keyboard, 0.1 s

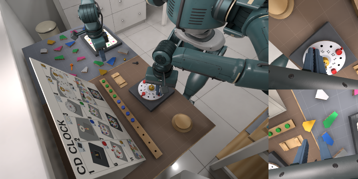R -182 477 546, 0 100 1, -42 -1 91, 25. L 73 518 356, 0 100 0, -97 0 26, 3. Base. Camera 1332, -5 81 58, 100 6 0

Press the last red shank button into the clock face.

L> f5 z3
